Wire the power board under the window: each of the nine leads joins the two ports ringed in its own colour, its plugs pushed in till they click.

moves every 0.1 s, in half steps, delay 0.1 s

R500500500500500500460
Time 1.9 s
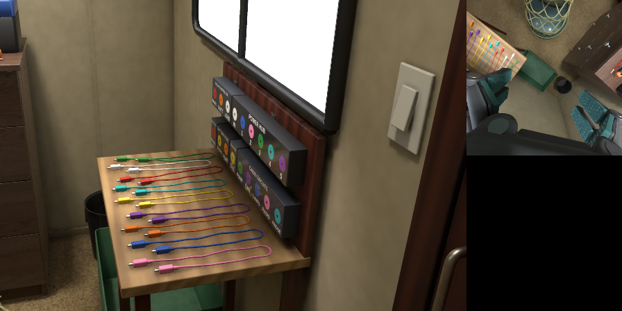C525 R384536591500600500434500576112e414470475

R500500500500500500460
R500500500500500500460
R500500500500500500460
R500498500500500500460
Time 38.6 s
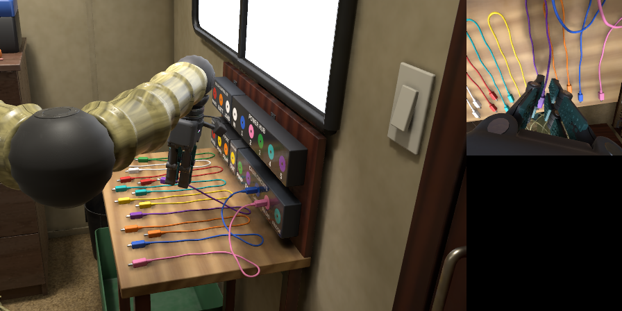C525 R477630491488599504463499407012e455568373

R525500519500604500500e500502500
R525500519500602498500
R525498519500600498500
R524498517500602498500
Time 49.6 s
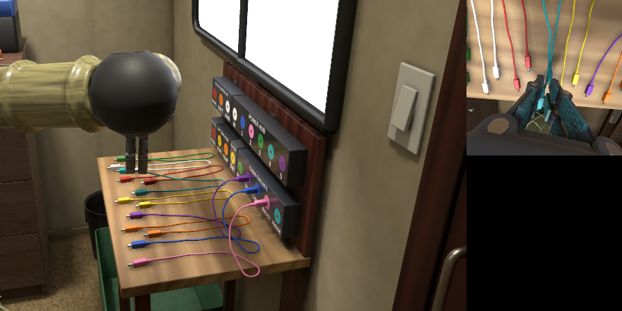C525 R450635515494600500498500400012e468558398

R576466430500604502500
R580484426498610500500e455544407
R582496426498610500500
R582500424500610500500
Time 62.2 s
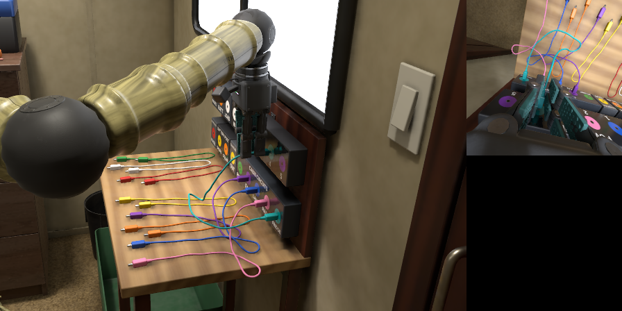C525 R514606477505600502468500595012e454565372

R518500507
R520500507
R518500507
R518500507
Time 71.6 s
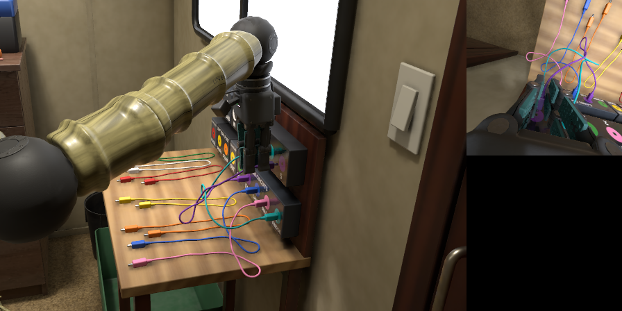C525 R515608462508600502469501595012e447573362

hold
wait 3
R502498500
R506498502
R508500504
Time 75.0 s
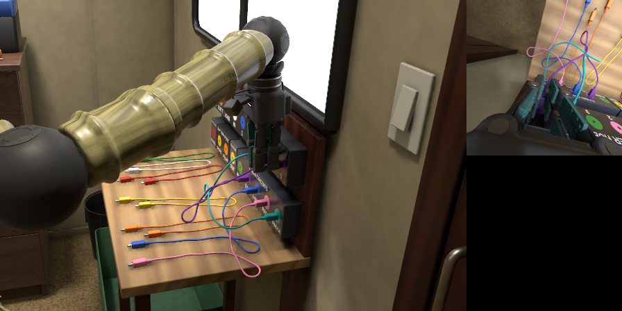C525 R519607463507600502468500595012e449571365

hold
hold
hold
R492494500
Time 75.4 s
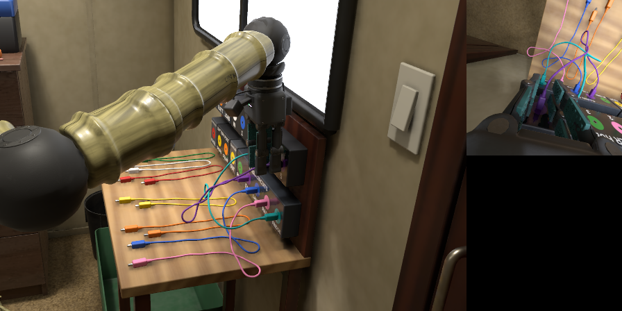C525 R520608463506600502468500595026e449572365

R486490498500502498500
R474482493
R460476487
R456474489500496500500
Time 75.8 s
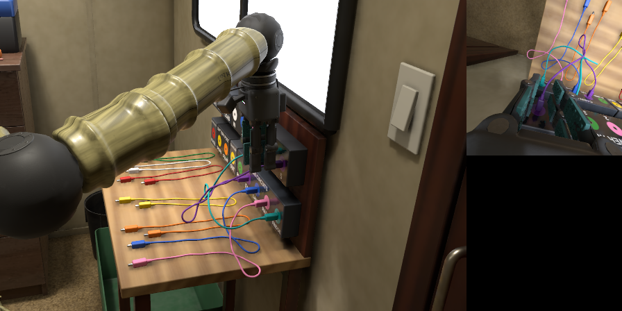C525 R515605461508600503469500595026e447574362

R462480495500490500500
R464490507498474500500
R461496521498452500500
R449498534500426500500
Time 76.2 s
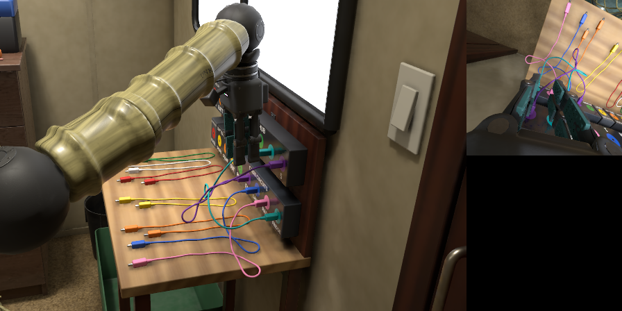C525 R506602463508600503450501587026e445576360

R437498544500406502500
R429498548498394502500
R424498550498390500500
R424500552500388500500
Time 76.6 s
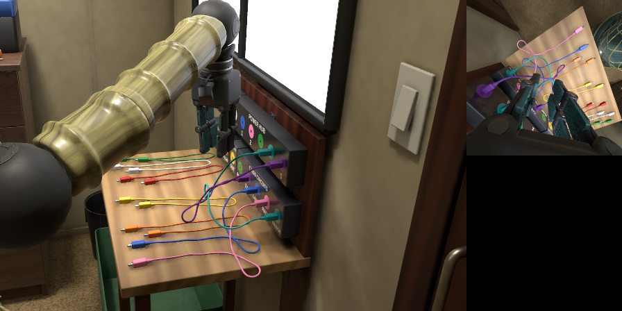C525 R492602472504600507405502530026e446574361

R424500550500386502500
R424502550500386502500
R424506550500388502500
R426520550500388502500
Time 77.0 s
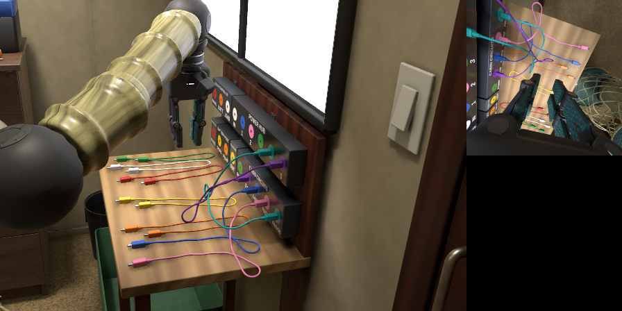C525 R476602483498600507414502449026e449569365

R426540550500388502500
R426564550500388502500e527484537
R426586550500388502500e531488541
R435602546500398502500e533490547
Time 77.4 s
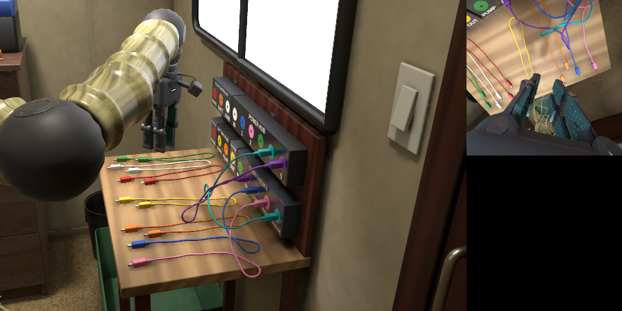C525 R461615493494600502480500402026e455565373

R447606538500416502500e531492545
R469602529500438500500e529504543
R495598522502464500500e523510535
R520582517502484500500
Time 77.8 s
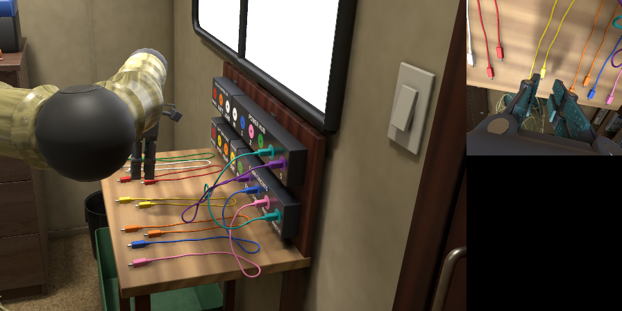C525 R454637500493600498528500404026e461564383

R536560515
R536536513
R524516509
R512504504
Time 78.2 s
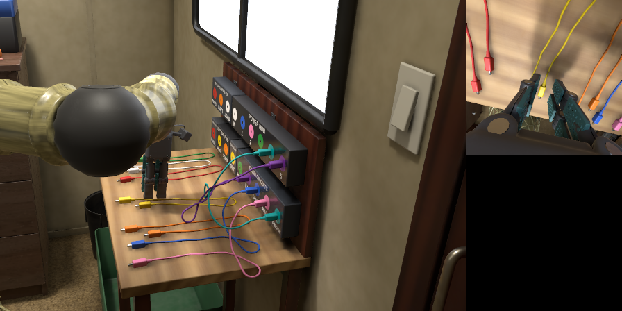C525 R460646502493600498530500405026e464565386

hold
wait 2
R500498500
hold
R500498502
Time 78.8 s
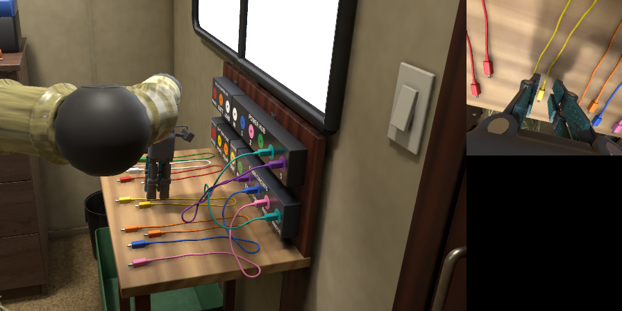C525 R461646503494600498529500404026e464565386

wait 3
R500498500
R500494500
R500488502
R498484502
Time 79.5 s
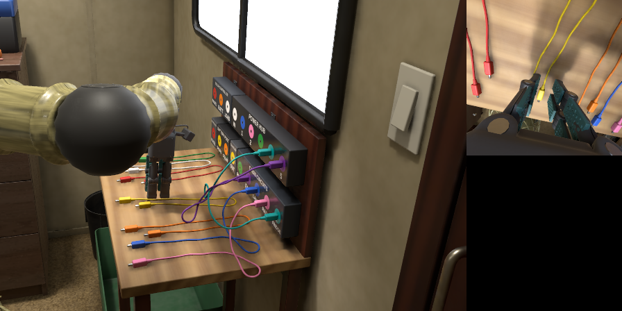C525 R461645503494600498529500404026e464564386

R498484500
R498490500498498502500
R498498500
R498506500
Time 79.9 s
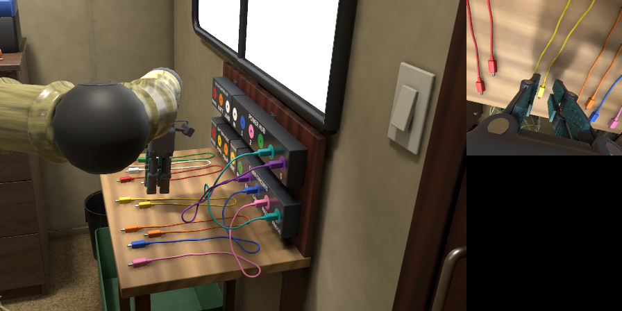C525 R461642503493600498530500405026e464563387

R496512500
R498514500
R498512500
R498506500
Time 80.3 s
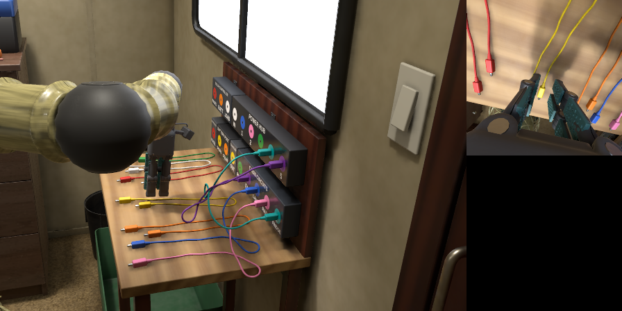C525 R461645503493600497530500405026e464564387

hold
R500500502
hold
hold
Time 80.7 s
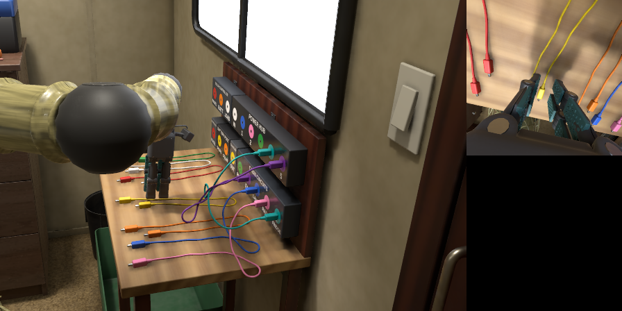C525 R461646503493600497530500405026e464564387

hold
hold
hold
R498500500
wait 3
R498506502500500500495
R498514500
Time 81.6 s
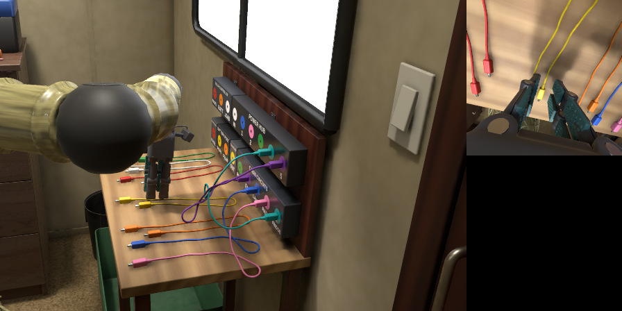C525 R461646503493600497530500405022e464564387

R500524498500502500500
R500532498
R500528500
R498518502
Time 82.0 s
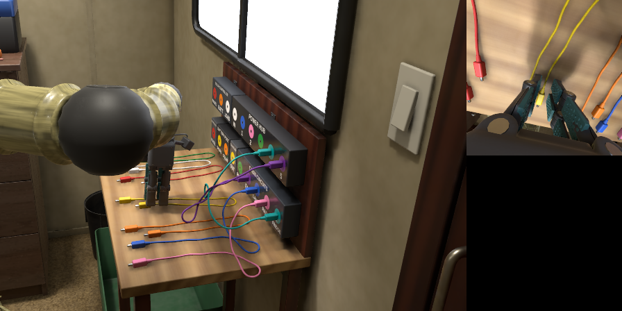C525 R461652502492600497529500404021e465565388

R498508500
hold
hold
R500500500500500500479
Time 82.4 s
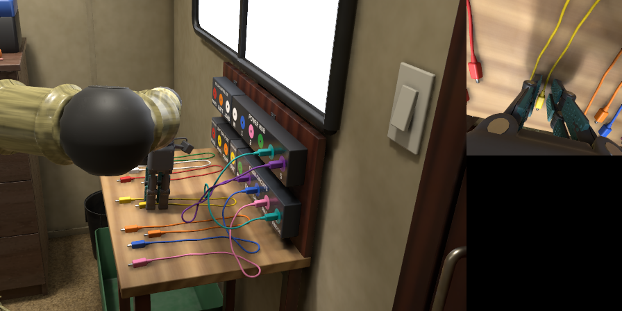C525 R461653502493600498529500404021e465565388

hold
hold
hold
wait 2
R500490502e500504500
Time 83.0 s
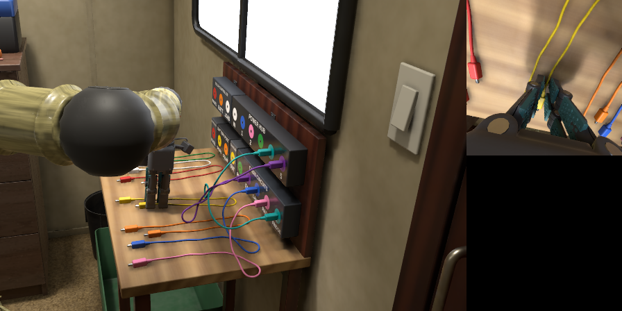C525 R461653502493600498529500404012e465565388

R500476502500502500500e496502494
R502454504500510500500e494492492
R504434508500522500500e494486494
R510414516498542502500e498476502
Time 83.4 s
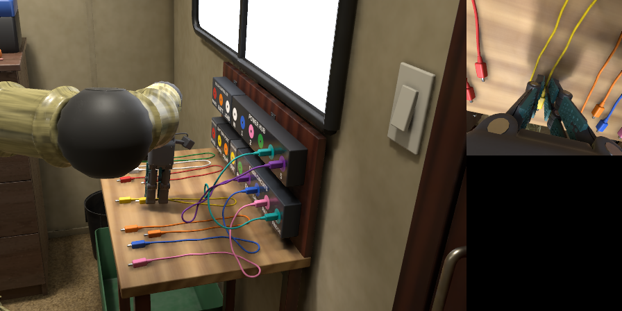C525 R461646503493600498524500403012e463564386

R515404522498564502500
R523398531500586502500
R527398535500600500500
R529400537500606500500e501464518
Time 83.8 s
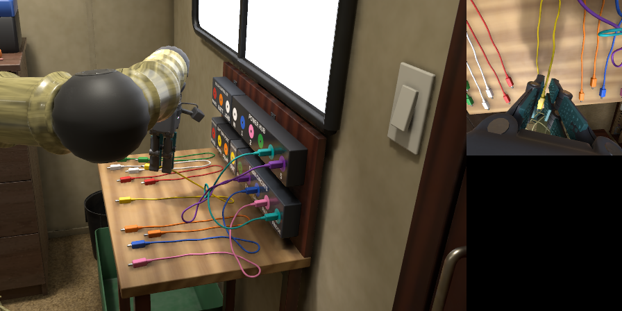C525 R465626508491600503472500404012e463557388

R529404537500606500500e501464518
R529416535500608500500e501462520
R527436537502608500500
R527470537502606500500
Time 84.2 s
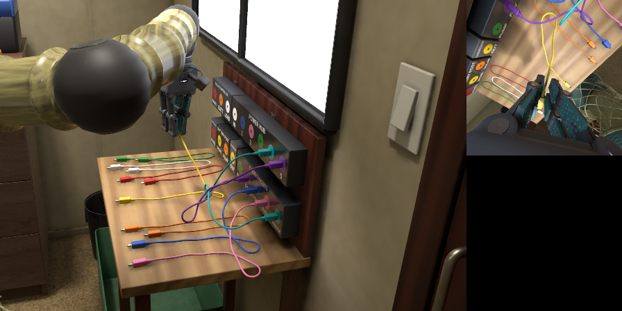C525 R471606515495600508412500453012e463549392

R527502535502604500500
R527540533502604500500e501454536
R529566533502606498500e490410552
R527580533500602496500e488392572
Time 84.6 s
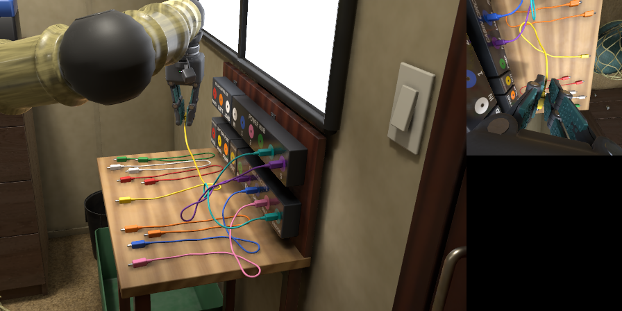C525 R477610523502599510404499528012e463537401

R527584529500596496500e498424578
R531588527502590496500e512466576
R535588527502580498500e520490577
R535572525502562498500e520500569
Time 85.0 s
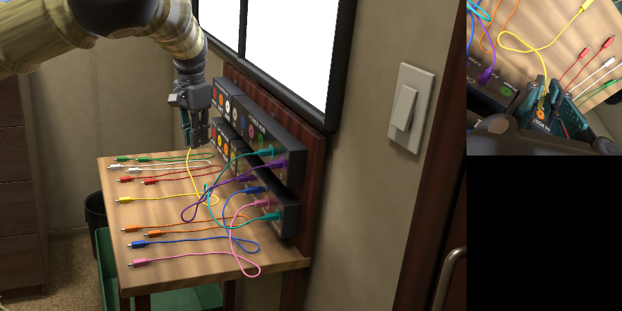C525 R484628529510599506444500583012e465526418

R531550521500540498500e515504550
R524528513500522498500
R514514506
hold
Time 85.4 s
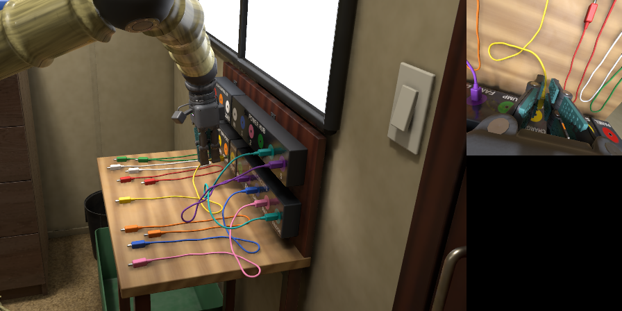C525 R490638533512599503468501595012e467527426

hold
hold
hold
R500500500
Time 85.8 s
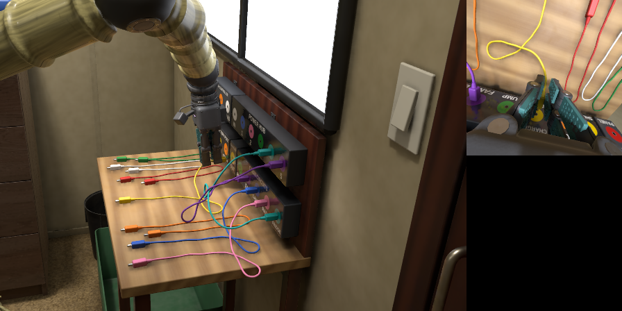C525 R491638533512599503468501595012e467527426

R502498500
R504496502502500500500
R504496502
R506496502
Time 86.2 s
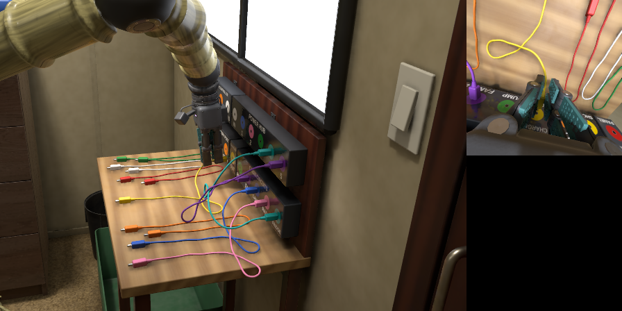C525 R491638534512599504468500595012e467527425

R508498502
R510498504
R510498504
R510498504
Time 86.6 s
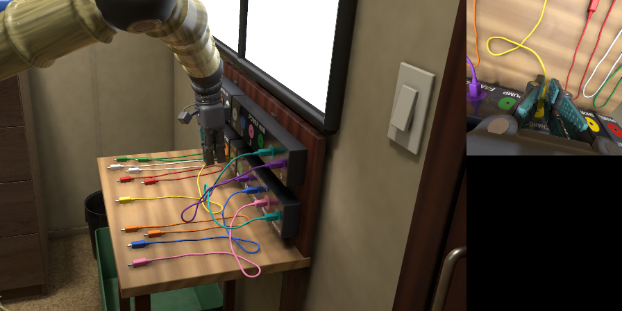C525 R493637534511599504468500595012e467527426

R512498504
R514498506
R516498506
R520500507
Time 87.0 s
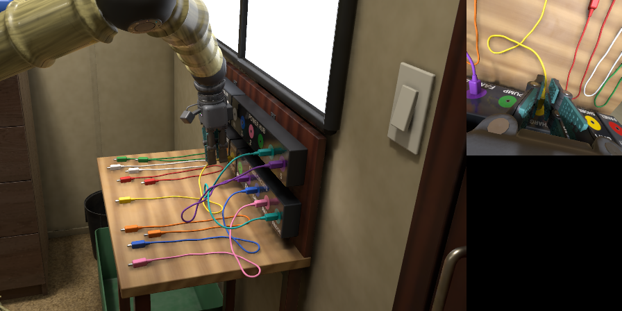C525 R495637534510599504468500595012e468528427

R520500507
R520500507
hold
R502502502500500498500
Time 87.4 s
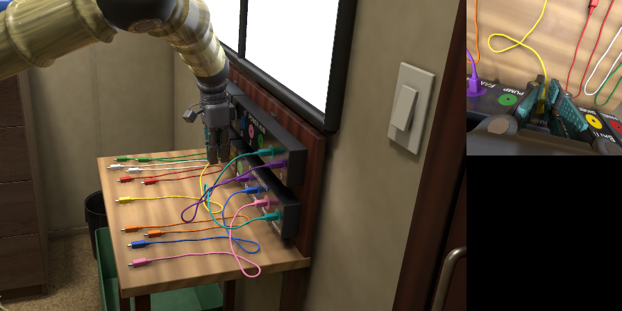C525 R495637535509600503468500595012e468528428

hold
hold
R502502502502500498500
hold
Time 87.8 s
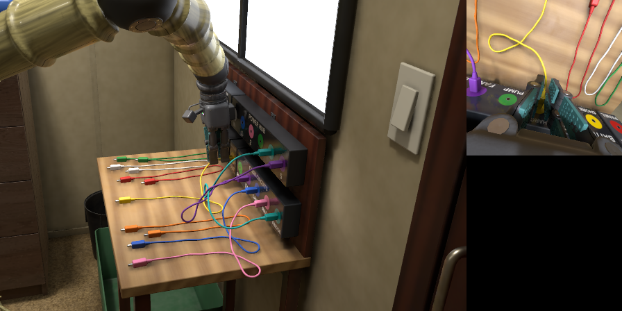C525 R495637535510599504468500595012e468527427

hold
R500500500500500500500
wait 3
R500500502500500500514
hold
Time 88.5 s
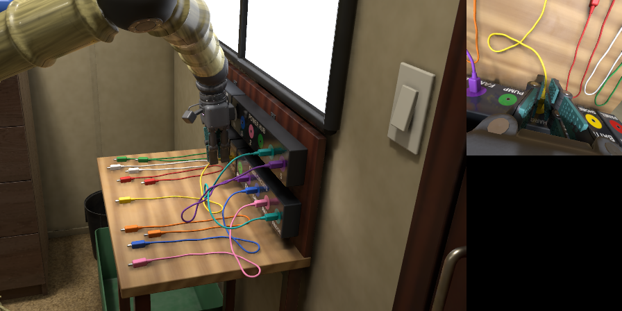C525 R495637535511599504468499595012e468527427

hold
hold
R498498500
R492488498500500498500
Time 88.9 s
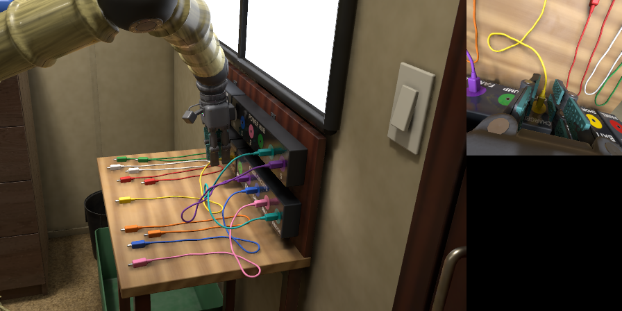C525 R495637535510599504468499595026e468527427

R484476496500500496500
R464452495500490498500
R446430496500476500500e481478465
R440410508498452500500e483484465
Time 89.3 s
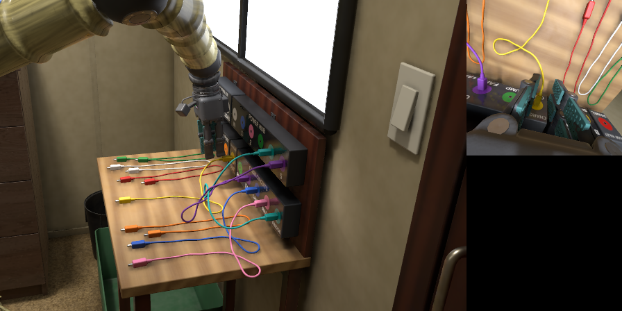C525 R488628534512599505460500592026e464523422

R439400520498428502500
R443404534496410504500
R449412542496398502500e498492506
R451436545496390502500e507504518
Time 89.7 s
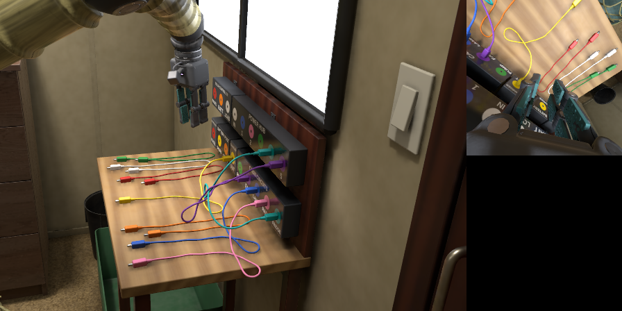C525 R478610539507599509420501560026e462520419

R449458544496386502500e513510528
R449484546496388502500e517514541
R449504546496388500500e521520549
R451532545496386500500e524528555
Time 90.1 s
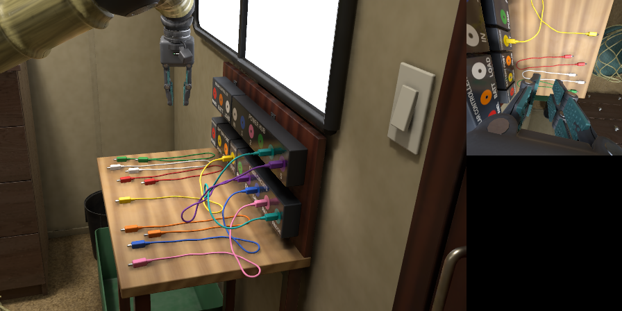C525 R466603549499600508404501471026e465523427

R451556545496386500500e526532563
R453580545498388500500e528540569
R451596545498388498500e528548573
R455604541500396498500e526552573
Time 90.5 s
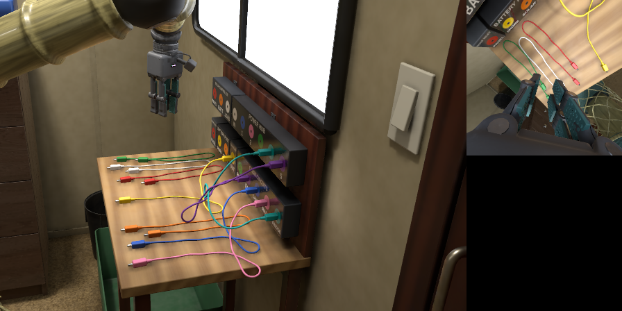C525 R456619559496600502458500409026e471531443

R461606535500410500500e522552569
R471598525500434500500e518548557
R482586515500458498500e513540542
R492562508502478498500e509530522
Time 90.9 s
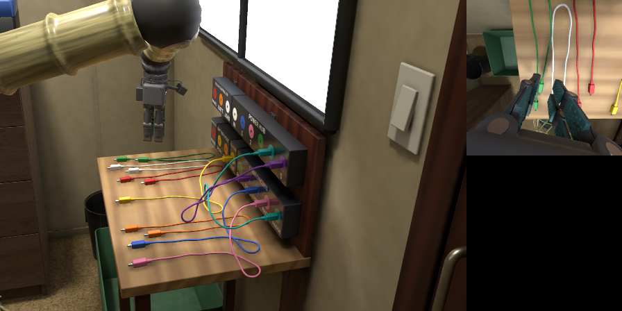C525 R449640565496600499508499400026e475541456

R498538502502492500500
R500518500
R500506500
hold
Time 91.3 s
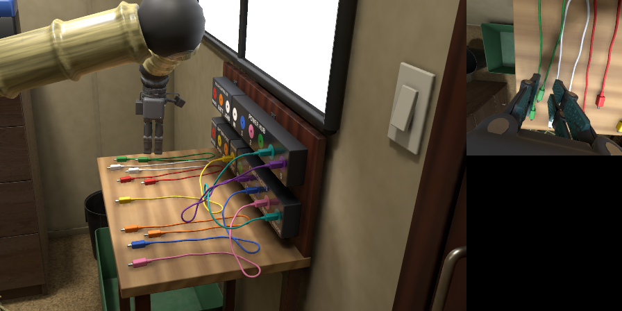C525 R449645565496600500512500401026e476543457

hold
hold
R498506500500502500493
R496514498500504500500
R496524498498504502500
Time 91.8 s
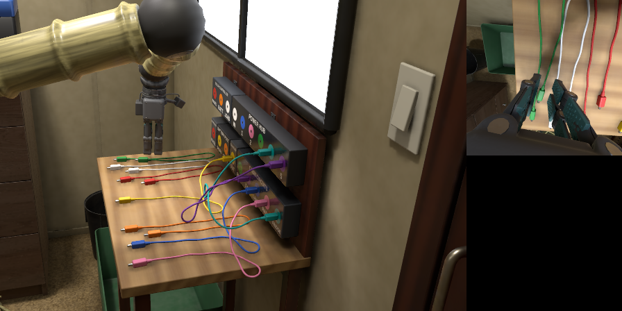C525 R449647565496600500510500401019e476544457

R498532498498504502500
R500528498
R500518500
hold
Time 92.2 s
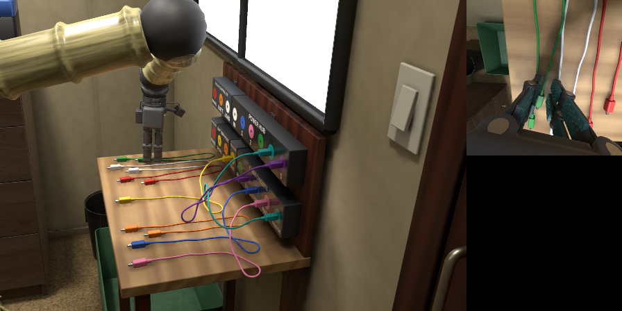C525 R449652565495600499509499400019e476546459

R500502500
R500500500500500500481
Re502508496
hold
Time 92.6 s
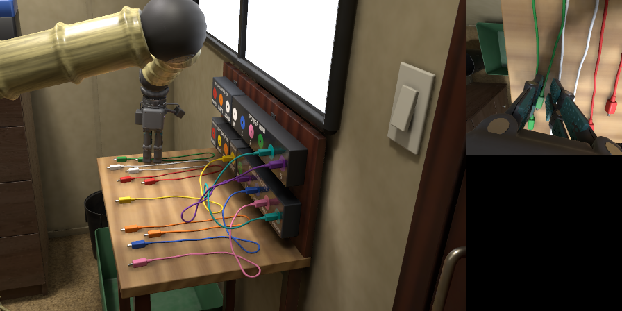C525 R449652565495600499509499400012e476546459

hold
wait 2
R498490500
R498478498500502500500
R500456492500510500500
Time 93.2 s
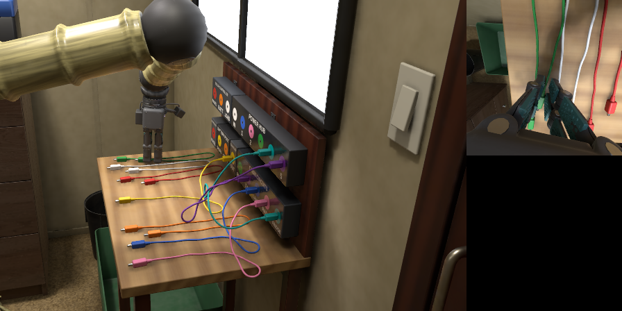C525 R449651564495600499508499400012e476545458

R501436482500520500500e493472462
R499424462500542502500
R500426440500562502500
R498440422500582502500e485470398
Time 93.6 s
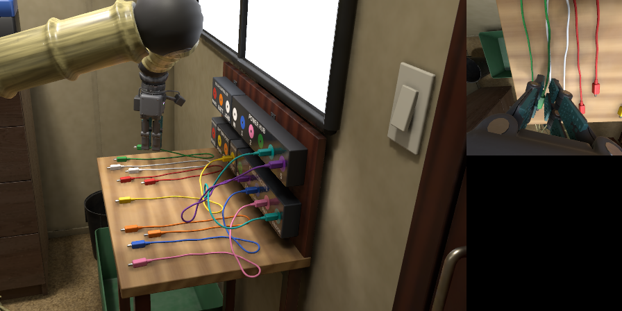C525 R449638558495600501485500401012e474538445

R499458408500598502500e483484385
R501480402500604504500e479494381
R501494400500606504500e478506381
R503500402500606502500e473512383
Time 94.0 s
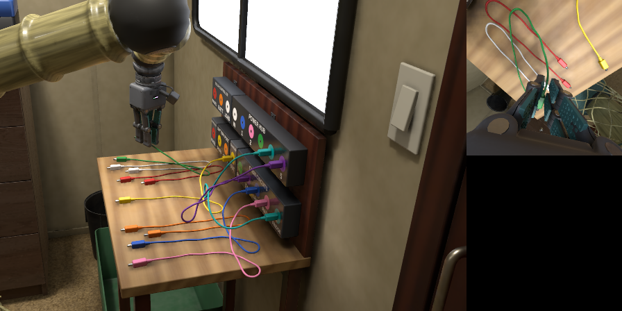C525 R449630539495600506424500435012e470537420

R507500404502606500500e469520383
R521500409502606500500e467530389
R537500415500606500500e469538399
R554500432500606500500e474538421
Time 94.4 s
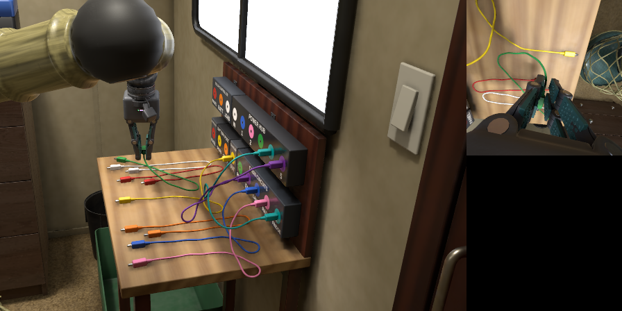C525 R452630519501599511400500508012e463543395

R568500450500606498500
R577500474500604498500
R580502496500598498500e504492514
R582506514498580498500
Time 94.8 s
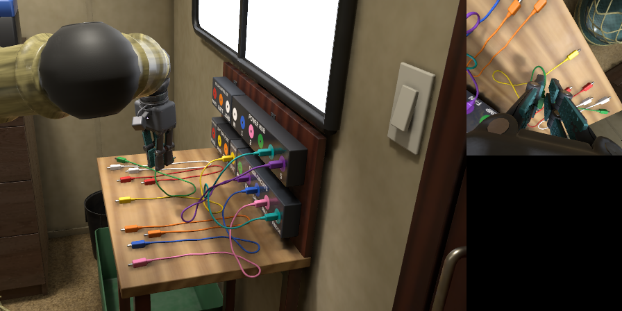C525 R464630510507599509427499568012e460546388

R581512522500562496500
R579520526500538496500
R577528526500518498500
R569526524e517500537
